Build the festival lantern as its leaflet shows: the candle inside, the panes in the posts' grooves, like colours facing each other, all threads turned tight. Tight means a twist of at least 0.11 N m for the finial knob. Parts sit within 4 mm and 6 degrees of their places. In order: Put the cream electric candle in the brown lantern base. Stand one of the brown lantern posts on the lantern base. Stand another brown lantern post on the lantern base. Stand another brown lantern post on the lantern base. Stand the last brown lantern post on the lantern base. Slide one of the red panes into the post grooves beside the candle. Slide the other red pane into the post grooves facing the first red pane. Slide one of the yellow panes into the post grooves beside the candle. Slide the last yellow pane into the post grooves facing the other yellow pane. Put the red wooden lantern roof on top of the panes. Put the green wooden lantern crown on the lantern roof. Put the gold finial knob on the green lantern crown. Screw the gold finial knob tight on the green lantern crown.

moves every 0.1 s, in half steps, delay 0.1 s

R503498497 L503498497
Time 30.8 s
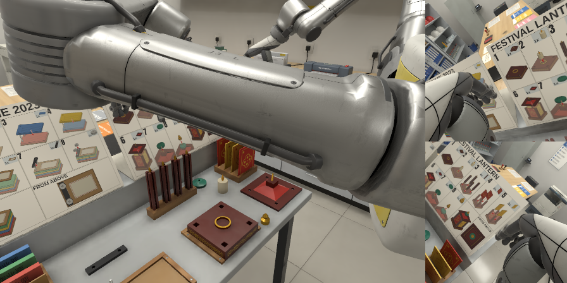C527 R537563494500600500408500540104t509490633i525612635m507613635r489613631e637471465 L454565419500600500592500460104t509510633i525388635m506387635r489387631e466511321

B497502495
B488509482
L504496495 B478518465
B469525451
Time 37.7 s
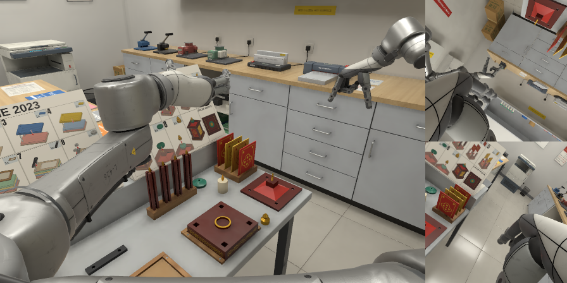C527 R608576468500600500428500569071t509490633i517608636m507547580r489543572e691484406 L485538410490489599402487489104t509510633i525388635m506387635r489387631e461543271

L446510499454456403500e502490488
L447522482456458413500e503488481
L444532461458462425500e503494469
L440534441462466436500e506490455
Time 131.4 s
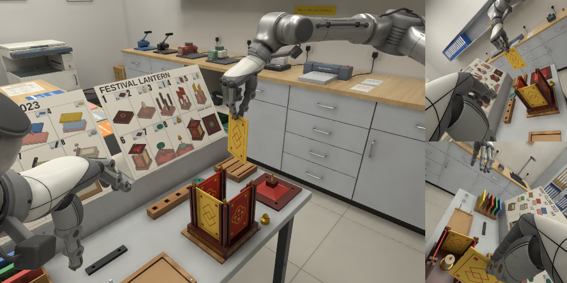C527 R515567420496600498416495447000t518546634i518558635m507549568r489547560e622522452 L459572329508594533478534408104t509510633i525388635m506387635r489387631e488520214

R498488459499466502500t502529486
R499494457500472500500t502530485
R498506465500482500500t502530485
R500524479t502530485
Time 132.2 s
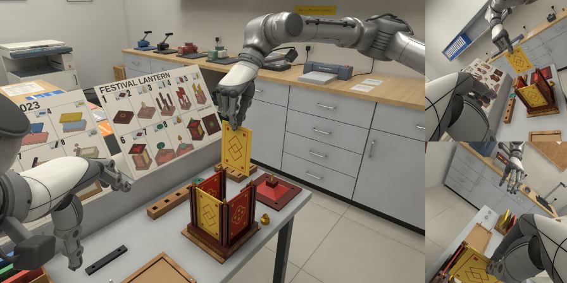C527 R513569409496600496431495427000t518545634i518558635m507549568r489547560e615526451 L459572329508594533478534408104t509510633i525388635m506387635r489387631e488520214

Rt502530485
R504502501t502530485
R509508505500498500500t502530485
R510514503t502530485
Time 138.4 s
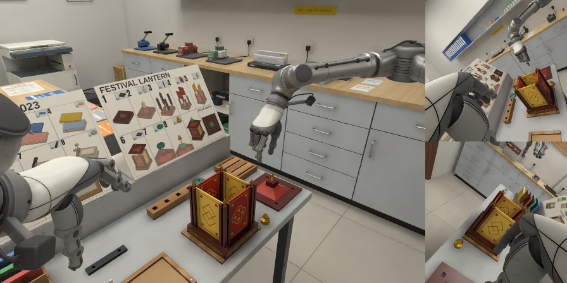C527 R541609440499600499431498428031t513518634i516584635m507547580r489544571e644543456 L459571329508594533478534409104t509510633i525388635m506387635r489387631e488520214

R531560531501500498500
R519558518
R508550506
R502530501
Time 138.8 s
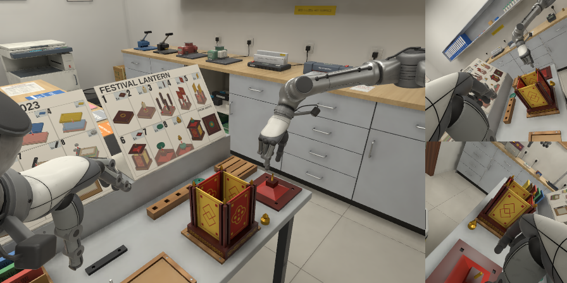C527 R547621446500600499431499428031t513518634i516584635m507547580r489544571e646549455 L459572329508594533478534409104t509510633i525388635m506387635r489387631e487520214

R503512497
hold
hold
hold
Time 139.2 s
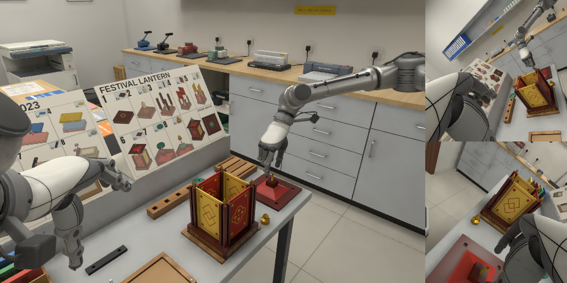C527 R547624446500600499431499428031t513518634i516584635m507547580r489544571e646550455 L459572329508594533478534409104t509510633i525388635m506387635r489387631e487520214

R503514500
R503532500
R501540498
R500538500
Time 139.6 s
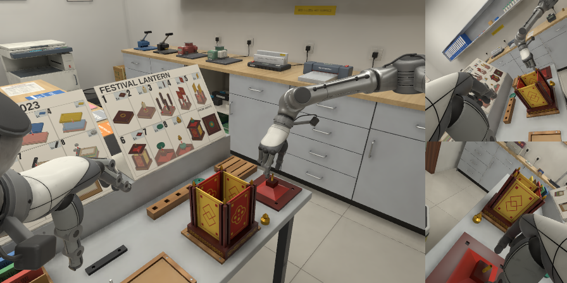C527 R547629446500600499431499427031t513518634i516584635m507547580r489544571e645553455 L459572329508594533478534408104t509510633i525388635m506387635r489387631e487520214

R503534500e487516500
R503528500
R501514498
hold
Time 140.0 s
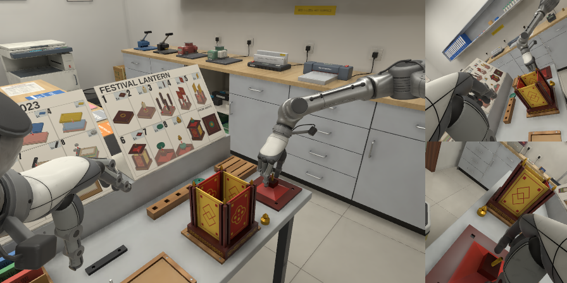C527 R547636446500600499431499427031t513518634i516584635m507547580r489544571e644556455 L459572329508594533478534408104t509510633i525388635m506387635r489387631e488520214

hold
R503498500t500502500i500499500
Rt501506500i500495500
hold
Ri500495500
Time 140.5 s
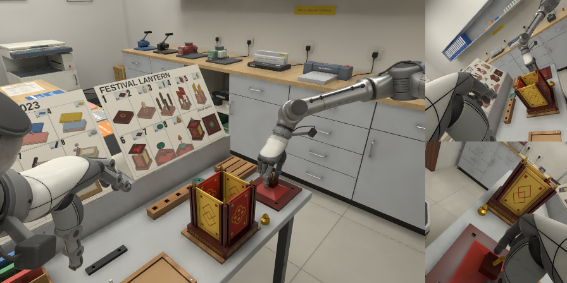C527 R547636446500600499431499428025t514523634i516580635m507547580r489544571e644556455 L459572329508594533478534408104t509510633i525388635m506387635r489387631e488520214

Rt501503500i500495500
Ri500495500
Rt501503500i500495500
Rt501503500i500495500
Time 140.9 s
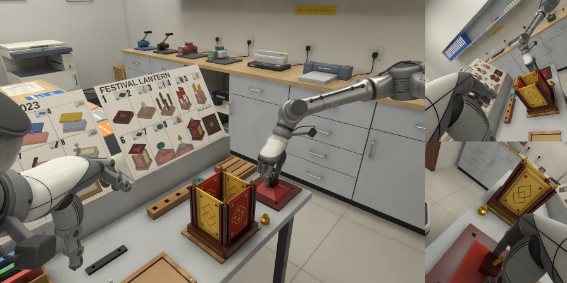C527 R547636446500600499431499428019t515526634i517575635m507547580r489544571e644556455 L459572329508594533478534409104t509510633i525388635m506387635r489387631e488520214

Rt501503500i500495500
Rt501503500i500495500
Rt500503501i499500500
Rt500505499i500493498
Rt501517495i502481494m500500497r500500497
Rt503528490i505471489
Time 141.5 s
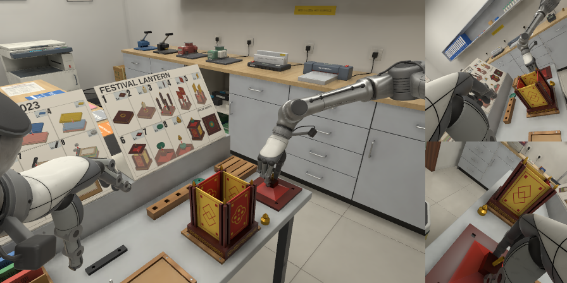C527 R547636446500600499431499428014t515529634i516571635m507547580r489544571e644556455 L459572329508594533478534409104t509510633i525388635m506387635r489387631e488520214

R503494500t503531488i506469487m500500496r500500497
R503464500t503532488i506468487m500500497r500500497
R501430498t503531489m500500497r500500497
R500406497t503531489m500500497r500500497
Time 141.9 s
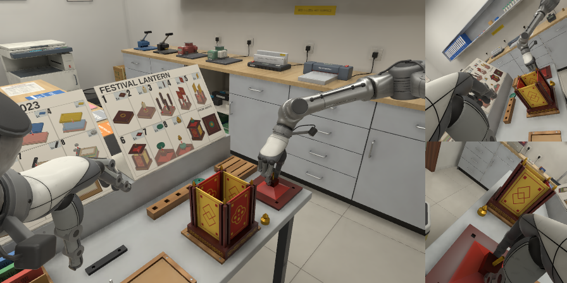C527 R547631446499600500431499428012t515530634i516570635m507547575r489544567e645552455 L459572329508594533478534408104t509510633i525388635m506387635r489387631e488520214

R500398494t503531488m500500497r500501497e503448503
R489396485t503532488i506469487m500500497r500501497
R478400473t503532488m500500497r500501497
R467412459t503532488m500500497r500501497
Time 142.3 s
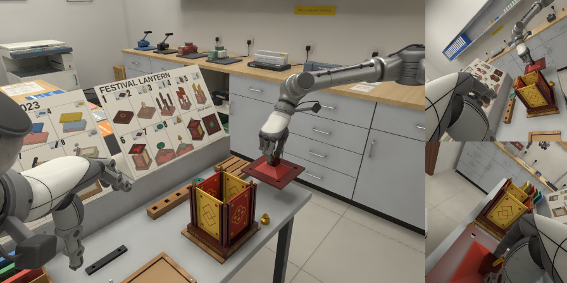C527 R545610444499600500431499428013t515530634i516569635m507547572r489545563e645542455 L459571329508594533478534408104t509510633i525388635m506387635r489387631e488520214

R456422447t503532488m500501497
R447434439t503532488r500501499e443472499
R442440433500500500500t503532488e437472497
R442444430t503532488m500501499e434474494
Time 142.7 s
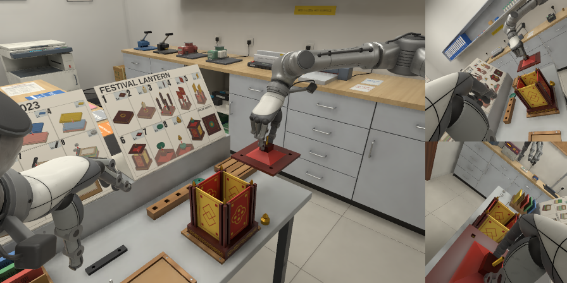C527 R534594432500600500431500428013t515530634i516569635m507548568r489546561e635535455 L459571329508594533478534408104t509510633i525388635m506387635r489387631e487520214

R443444431t503532488e434476491
R442444433t503532488e427476488
R442446433t503532488e426480485
R442446433t502532488e427474481
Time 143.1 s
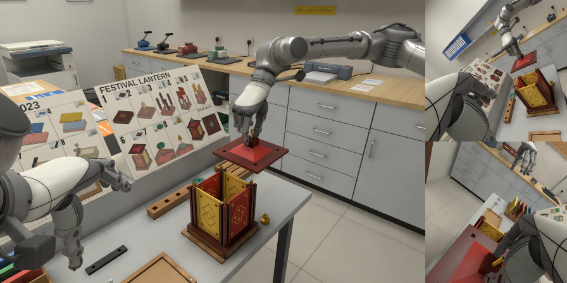C527 R521582417500600500431500427013t515530634i516569635m507549567r489546561e620529453 L459572329508594533478534408104t509510633i525388635m506387635r489387631e488520214

R442452433t502532488
R445480435t502532488
R453516442t502532488
R470548461t502532488
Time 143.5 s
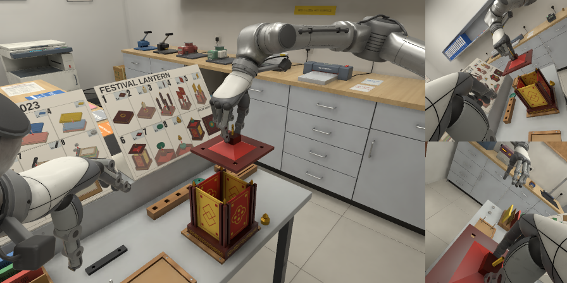C527 R508576403500600500431500427013t515530634i516569635m507549567r489546561e605527448 L459572328508594533478534408104t509510633i525388635m506387635r489387631e488520214

R487566481t502532488e473532495
R500562494t502532488
R506546500t502532488
R504522501t502532488
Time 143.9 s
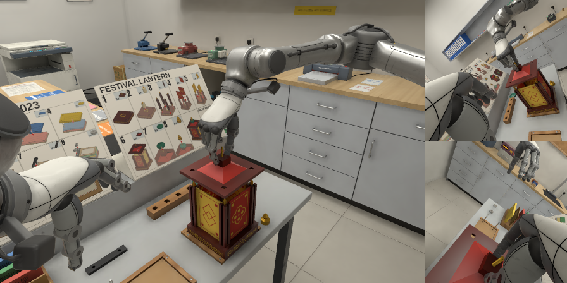C527 R504589399500600500431500428013t515530634i516569635m507549567r489546561e602533448 L459572329508594533478534408104t509510633i525388635m506387635r489387631e488520214

R503506500t502532488
Rt502532488
Rt502532488
R504498501t502532488
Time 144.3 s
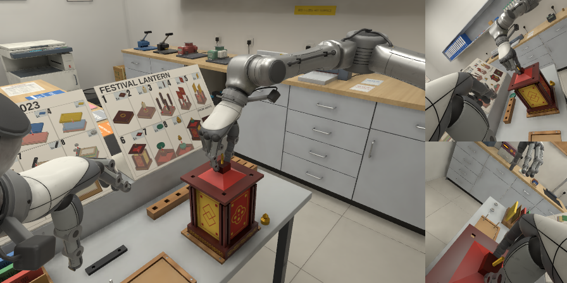C527 R504591399500600500431500428013t515530634i516569635m507549567r489546561e602534448 L459572329508594533478534409104t509510633i525388635m506387635r489387631e488520214

R506502500t502532488
R507508498t502532488
R504510498t502532488
R504512498t502532488
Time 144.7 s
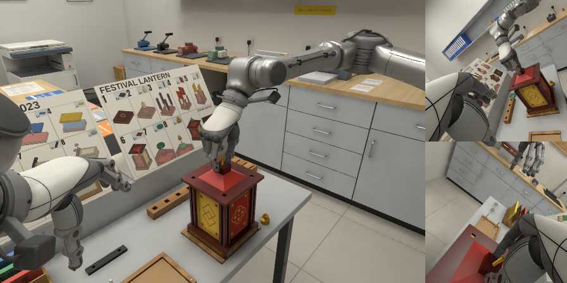C527 R504593399500600500431500428013t515530634i516569635m507549567r489546561e602535448 L459572329508594533478534409104t509510633i525388635m506387635r489387631e488520214

R504514498t502532488
R503514500t502532488
R504510501t502532488
Rt501532488
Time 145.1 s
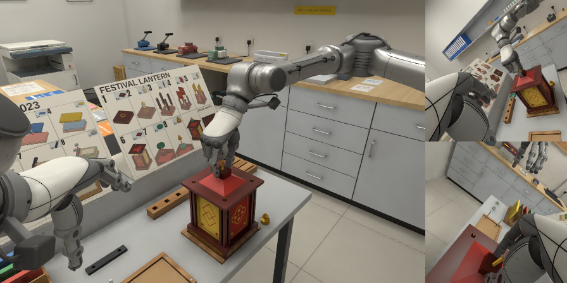C527 R504596399500600500431500428013t515530634i516569635m507549567r489546561e602537449 L459572329508594533478534409104t509510633i525388635m506387635r489387631e488520214

Rt501532488
Rt501532488
R503500500t500525492i504476491
Rt500509498i501492498
Rt500499500i500501500
hold
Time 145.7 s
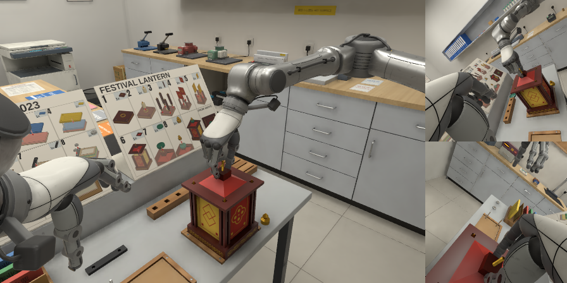C527 R504596399500600500431500428015t515529634i516571636m507549567r489546561e602537449 L459572329508594533478534409104t509510633i525388635m506387635r489387631e488520214

Rt500499500
Ri500500499
Rt500498500i500502500
Rt499494500i500507500m500498503r500499503
Rt498491499i500510500m500498507r500498506
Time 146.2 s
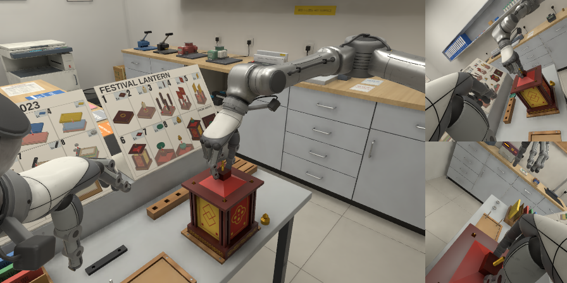C527 R504596399500600500431500428020t514525634i516574635m507548568r489546561e602537449 L459572329508594533478534409104t509510633i525388635m506387635r489387631e488520214

Rt499494500i500507500m500499509r500497507
Rt500498500r500499506
Rm500500505r500499504
Rm500500504r500500503
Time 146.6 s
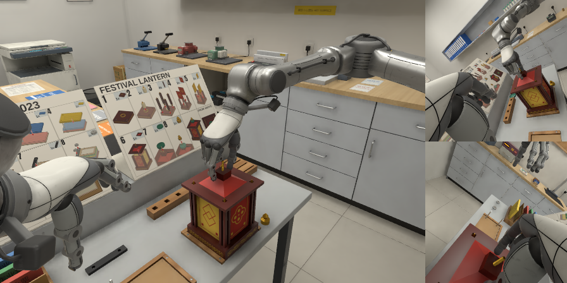C527 R504596399500600500431500428029t514520634i516581635m507547577r489544569e602537449 L459572329508594533478534409104t509510633i525388635m506387635r489387631e488520214

hold
R503494500
R503480500
R503466500
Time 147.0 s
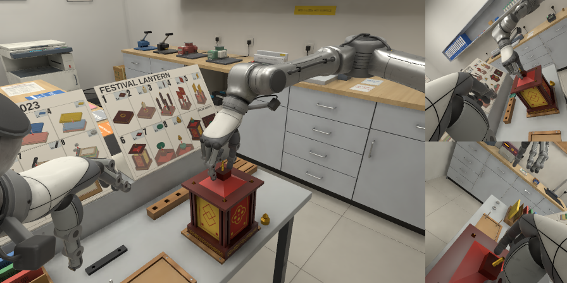C527 R504594399500600500431500428028t514520634i516581635m507547580r489543571e602536449 L459572329508594533478534409104t509510633i525388635m506387635r489387631e488520214

R503474500
hold
hold
R503498500
hold
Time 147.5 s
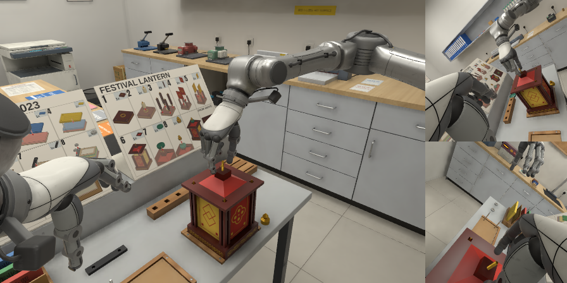C527 R504591399500600500431500428028t514520634i516581635m507547580r489543571e603535448 L459572329508594533478534409104t509510633i525388635m506387635r489387631e488520214

Rt499497501i501504501m499500505
Rt498488502i502511502m499505524
Rt496479501i506522501m498529546
Rt496477499i507522499m499554546
Rt497482497i506514498m500553527
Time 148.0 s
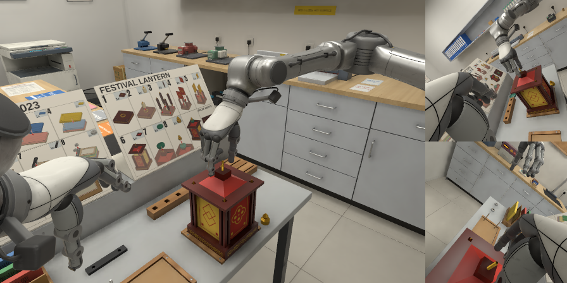C527 R504591399500600500431500428062t511503636i520599637m504562619r489543571e603535448 L459572329508594533478534409104t509510633i525388635m506387635r489387631e488520214

Ri504509498m503536508
Rm502517501
hold
R503496503t501503501i500496501m500497500
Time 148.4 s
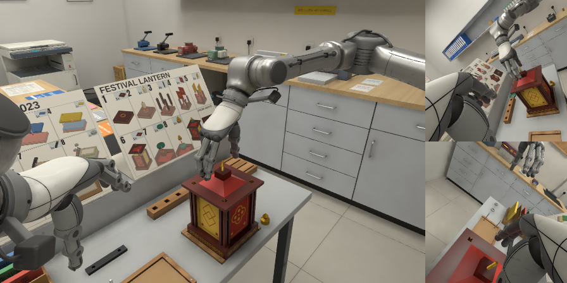C527 R504591399500600500431500428104t509490633i525612635m507611636r489543571e603535448 L459572329508594533478534409104t509510633i525388635m506387635r489387631e488520214

R502490520500504500500t501507501i500492501m500492500
R497484537500510500500t502510501i500490501m500489500e509490502
R495492546500520500500t502511500i500490500m500489500e513486503
R496506549500530500500t502509500i500491500m500489500
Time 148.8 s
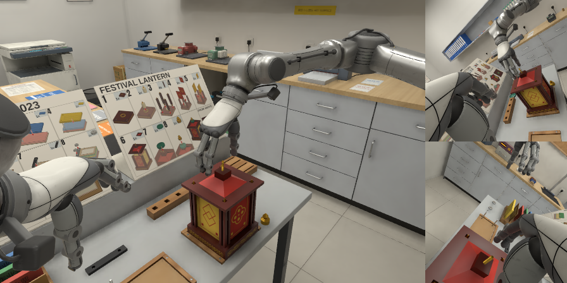C527 R503589404500600500427500431087t510499634i525602636m507602636r489543571e605532449 L459572329508594533478534409104t509510633i525388635m506387635r489387631e488520214

R495520553502534501500t502509500i500491500m500495500
R495528561502534501500t501504500i500498500m500495500
R494532566500536500500t501503500i500498500m500496500
R493534567500536500500t501503500i500498500
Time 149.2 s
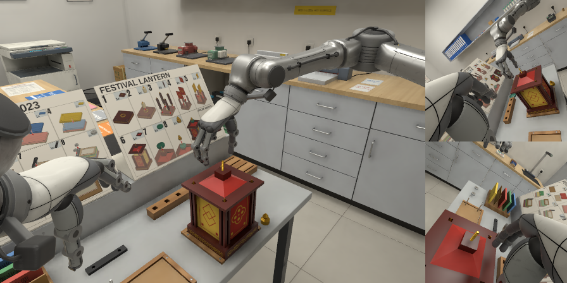C527 R502594417500600500412500452069t512508634i525594636m507593636r489543571e609534451 L459572329508594533478534409104t509510633i525388635m506387635r489387631e488520214

R493534567502536501500i500498500
R493534567502536501500i500498500
R494534569502536501500t500505499i500500499m500497499
R493534567502536501500t500501500i500501500m500500499
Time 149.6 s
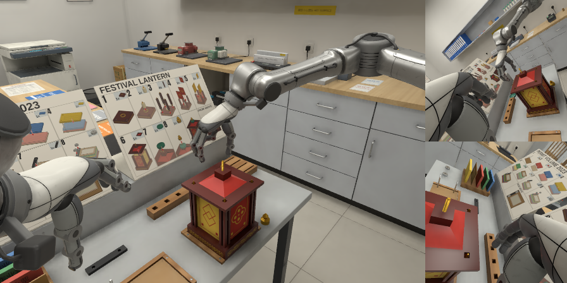C527 R500602431501600499403501478064t512511634i525591636m507590636r489543571e611538452 L459572329508594533478534409104t509510633i525388635m506387635r489387631e488520214

R493536567502534501500t500501500i500501500m500500499e493518499
R491536566502534501500t500498500i500499500m500502500e491520498
R494538560502536501500e493534499
R496544551502536501500e490540499
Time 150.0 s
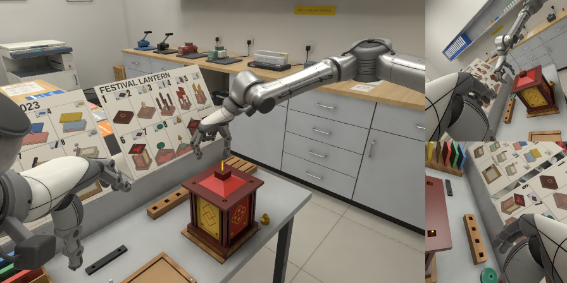C527 R498610446501600499400501504063t512512634i525592636m507590635r489543571e610543452 L459572329508594533478534408104t509510633i525388635m506387635r489387631e488520214

R497550544502528501500
R497558537503520500500
R497564529
R500570518
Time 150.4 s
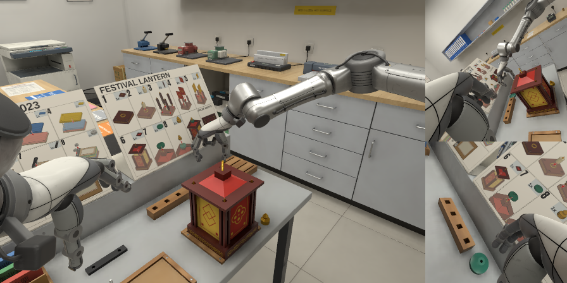C527 R496622455501600499403501523064t512511634i525591636m507591635r489543571e607552451 L459572329508594533478534409104t509510633i525388635m506387635r489387631e488520214

R502562510
R502544501
R503522500
hold
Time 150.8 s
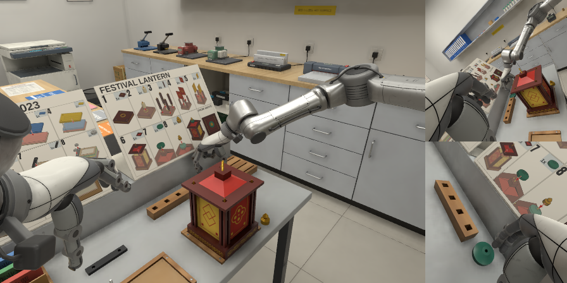C527 R496634457501600500403501523064t512511634i525591636m507591635r489543571e606558450 L459572329508594533478534408104t509510633i525388635m506387635r489387631e488520214

hold
hold
R501512498500502503500
R501524498
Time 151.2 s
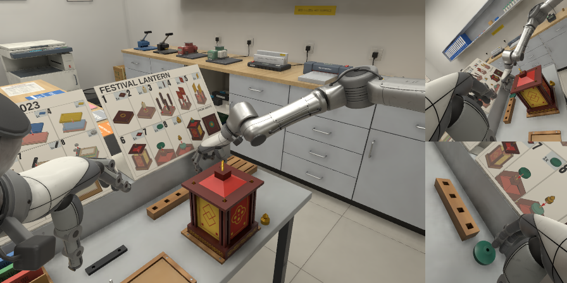C527 R496635457500600500403500523064t512511634i525591636m507591635r489543571e606560449 L459572329508594533478534409104t509510633i525388635m506387635r489387631e488520214

R503526497
R504518498
R508510499
R513502498
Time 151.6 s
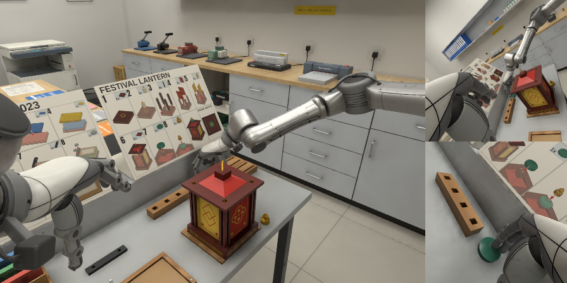C527 R496639457500600500403500524064t512511634i525592635m507591635r489543571e607563449 L459572329508594533478534409104t509510633i525388635m506387635r489387631e488520214

R521502497
R528502495i500498500e516496506
R531502495
R528502492
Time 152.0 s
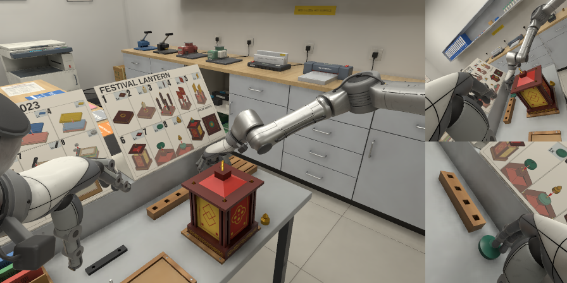C527 R501639456499600500403499524064t512511634i525592635m507591635r489543571e611562450 L459571329508594533478534409104t509510633i525388635m506387635r489387631e488520214

R519502496
hold
Ri500497500
hold
R500498500
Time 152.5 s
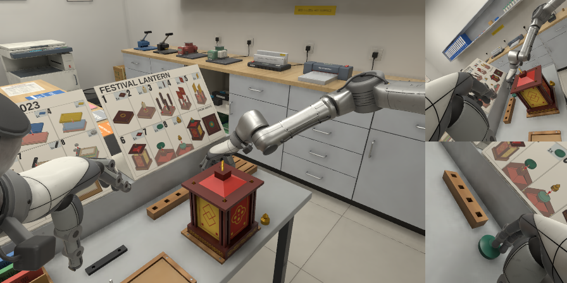C527 R503639455499600500403499524064t512511634i525592635m507591635r489543571e613563451 L459572329508594533478534409104t509510633i525388635m506387635r489387631e488520214

R486482501498494499500
R470464501498488499500
R453462500500484500500i500501500
R448476500502482501500
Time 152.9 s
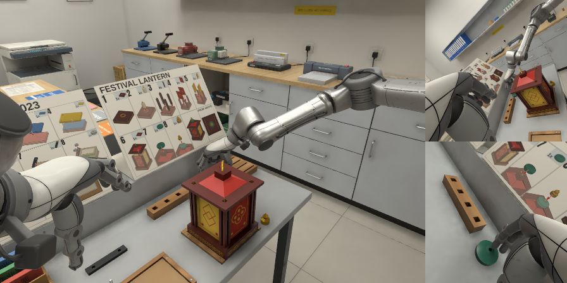C527 R498635456500600499402500518062t512511634i525589635m507591635r489543571e607558450 L459572329508594533478534408104t509510633i525388635m506387635r489387631e488520214

R463500500501488498500
R486518501
R499516502
R503504500500500503500
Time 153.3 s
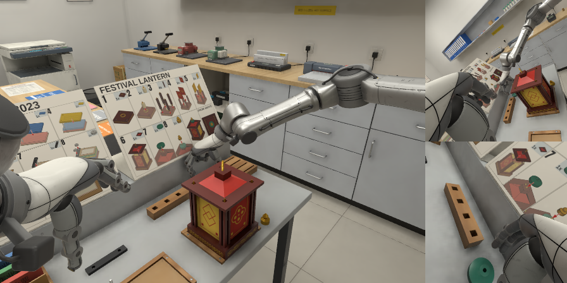C527 R491636456501600500401501511063t512511634i525590635m507591635r489543571e600558447 L459572329508594533478534408104t509510633i525388635m506387635r489387631e488520214

hold
hold
hold
hold
